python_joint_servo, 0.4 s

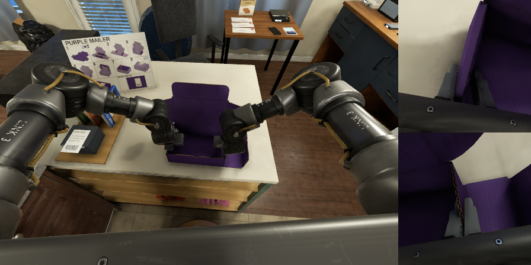R joints 80 13 -123 106 -65 -52 10, 517 -147 32, 56 -6 -82, -12 -99 0, 3. L joints 83 10 -122 97 -54 -32 -12, 524 90 25, 37 -3 -93, -11 -99 -1, 23. Torso joints 795. Base. Camera 117 -6 680, 58 -3 -82, -6 -100 0
right.servo_j([1.400, 0.235, -2.138, 1.847, -1.126, -0.912, 0.180])
right.gripper.move(0.003)
left.servo_j([1.452, 0.176, -2.124, 1.694, -0.941, -0.554, -0.212])
left.gripper.move(0.023)
torso.move(0.795)
base.move(0.000, 0.000, 0.000)

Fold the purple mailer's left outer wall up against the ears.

right.servo_j([1.385, 0.234, -2.157, 1.835, -1.090, -0.953, 0.153])
right.gripper.move(0.016)
left.servo_j([1.427, 0.192, -2.146, 1.693, -0.870, -0.617, -0.269])
left.gripper.move(0.013)
torso.move(0.793)
